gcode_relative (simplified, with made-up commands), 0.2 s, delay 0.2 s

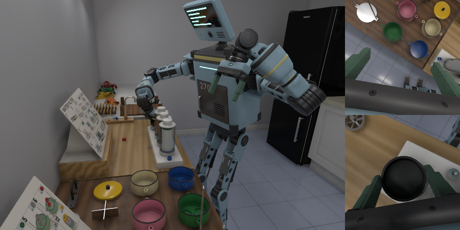R 299 -313 94, -53 -20 -82, -34 94 0, 76. L 395 392 456, 44 -1 -90, 0 -100 1, 110. Base. Camera 984 965 654, -51 -79 -33, -84 54 1

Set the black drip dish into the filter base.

T1 G91 G1 X0.0 Y0.0 Z-0.7 A0.0 B0.0 C0.0 S72.0
